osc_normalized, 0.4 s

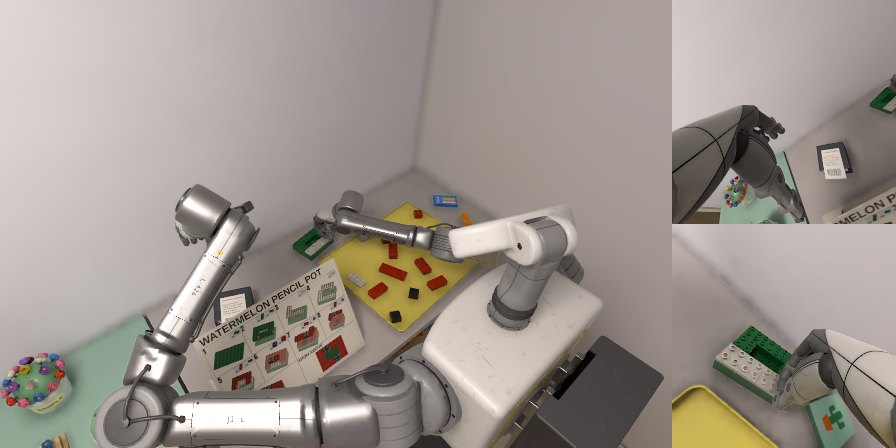R 805 -177 838, 0 0 -100, 98 20 0, 0, tips 19 44 122, 20 57 123, 7 47 74, -11 44 68. L 609 297 1237, 0 0 -100, -100 0 0, 104, tips 9 10 133, 25 -112 135, 6 -113 135, -11 -113 131. Base. Camera -77 470 1913, 57 -46 -68, -63 -78 -1

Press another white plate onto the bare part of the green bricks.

[-0.100, -0.096, 0.154, -0.003, 0.002, -0.042, 0.57, -0.017, -0.100, -0.002, -0.010, 0.097, -0.004, 0.002, -0.001, 0.017, 0.000, 0.000, 0.000, -0.010, 0.002, 0.004, 0.000, 0.000, 0.000, -1.00, 0.000, 0.000, 0.000, 0.000, 0.000, 0.000, 0.000, 0.000, 0.000, 0.000, 0.000, 0.000, 0.000, 0.000, 0.000]
